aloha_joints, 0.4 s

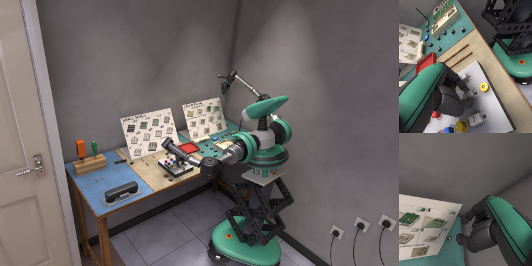R joints 130 25 -86 50 70 -95 49, 671 -239 345, 2 1 -100, 87 -49 1, 11, tips 15 29 125, 15 65 126, 6 43 74, -10 40 66, -22 39 59. L joints 111 103 -98 99 125 -92 -89, 346 458 48, 0 0 -100, -5 100 0, 1, tips 16 -35 124, 16 -58 125, 7 -45 63, -10 -43 56, -22 -42 51. Torso joints 190. Base. Camera -818 1413 1065, 65 -61 -45, -65 -75 8
[1.941, 1.789, -1.712, 1.721, 2.183, -1.610, -1.558, 0.01, 0.016, -0.035, 0.124, 0.016, -0.058, 0.125, 0.007, -0.045, 0.063, -0.010, -0.043, 0.056, -0.022, -0.042, 0.051, 2.262, 0.433, -1.498, 0.879, 1.221, -1.662, 0.863, 0.11, 0.015, 0.029, 0.125, 0.015, 0.065, 0.126, 0.006, 0.043, 0.074, -0.010, 0.040, 0.066, -0.022, 0.039, 0.059, 0.190, 0.000, 0.000, 0.000]

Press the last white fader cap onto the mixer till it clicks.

[1.941, 1.789, -1.703, 1.722, 2.183, -1.619, -1.551, 0.00, 0.017, -0.043, 0.122, 0.017, -0.049, 0.122, 0.007, -0.045, 0.063, -0.010, -0.043, 0.056, -0.022, -0.042, 0.051, 2.264, 0.432, -1.498, 0.877, 1.221, -1.663, 0.862, 0.12, 0.015, 0.029, 0.125, 0.015, 0.064, 0.125, 0.006, 0.043, 0.074, -0.010, 0.040, 0.066, -0.021, 0.039, 0.059, 0.190, 0.000, 0.000, 0.000]
